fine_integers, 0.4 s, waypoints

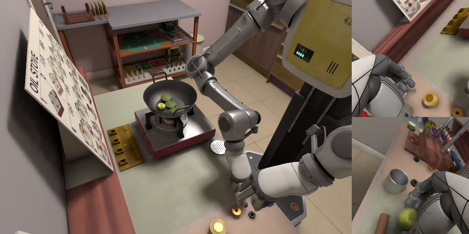R 436 119 19, 0 0 -100, 26 97 0, 46, tips 13 19 134, 26 82 135, 7 82 135, -11 44 71. L 511 234 202, 0 0 -100, -93 36 -1, 54, tips 13 -16 134, 25 -86 136, 7 -86 136, -11 -44 71. Base. Camera 799 350 699, -32 -64 -69, -90 44 1
43584,11872,1913,-4144,-31121,-13,4634,1343,1934,13425,2571,8182,13515,681,8193,13494,-1068,4357,7113,51084,23438,20248,-17763,25902,-103,5444,1286,-1570,13404,2544,-8627,13571,652,-8641,13579,-1102,-4378,7091,0,0,0

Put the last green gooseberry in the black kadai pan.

43587,11853,1914,-4146,-31121,-12,3395,1488,2661,13428,2570,7560,13515,678,7571,13494,-1069,4360,7069,51077,23438,20253,-17761,25901,-106,5403,1299,-1566,13406,2543,-8645,13572,649,-8628,13578,-1101,-4359,7055,0,9,5
